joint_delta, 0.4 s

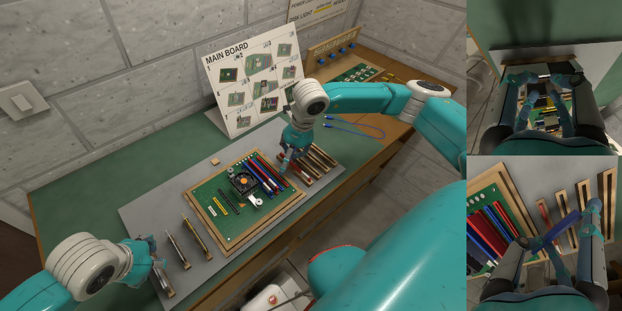R joints 57 54 -51 113 -102 98 41, 420 -231 957, 2 1 -100, -91 -42 -2, 0, tips 0 -5 122, 81 0 120, 0 7 122, -76 0 122. L joints 65 76 -69 129 -99 65 113, 386 243 964, 17 -23 -96, 71 70 -4, 29, tips 0 21 123, 21 0 123, 0 -21 123, -21 0 123. Torso joints 480. Base. Camera 158 162 1521, 51 -35 -79, -58 -81 -2

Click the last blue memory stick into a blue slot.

R538452462471507479182500t500523481i505500497m500466470r500500500 L500500500500500500500501t500500500i500500500m500500500r500500500 B500500500
